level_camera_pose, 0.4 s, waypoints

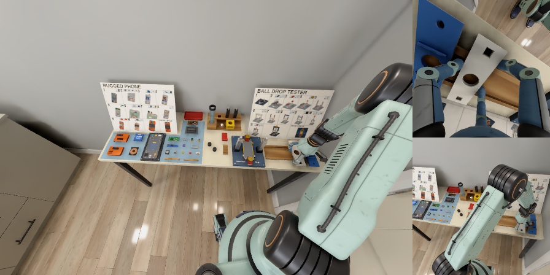R 521 723 349, 0 100 0, -100 0 5, 69, tips 0 -45 147, 35 21 147, -37 21 147. Base. Camera 744, 0 84 55, 100 0 0
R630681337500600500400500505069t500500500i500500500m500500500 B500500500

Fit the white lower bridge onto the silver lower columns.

R630680337500600500400500505047t500513498i489492497m511492497
